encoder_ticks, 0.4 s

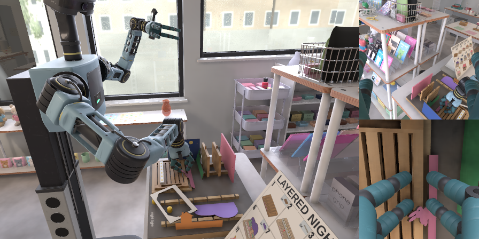R joints 56 39 -82 108 -125 70 -112, 437 -69 64, 18 21 -96, 98 0 18, 16, tips 19 -16 131, 19 16 131, -19 16 131, -19 -14 130. L joints 24 65 32 123 -69 72 -89, 414 268 585, 67 -72 -19, -71 -69 10, 112, tips 19 66 131, 19 -66 131, -19 -66 131, -19 66 131. Torso joints 834. Base. Camera 352 -891 637, 8 92 -39, 99 -10 -2
2682,2494,1117,3278,628,2844,776,16,19,-16,131,19,16,131,-19,16,131,-19,-14,130,2324,2791,2411,3444,1268,2864,1039,112,19,66,131,19,-66,131,-19,-66,131,-19,66,131,834,0,0,2048

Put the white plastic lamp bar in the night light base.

2695,2489,1127,3258,653,2853,756,16,19,-16,131,19,16,131,-19,17,131,-19,-17,131,2325,2791,2412,3444,1268,2865,1039,112,19,66,131,19,-66,131,-19,-66,131,-19,66,131,834,0,0,2048
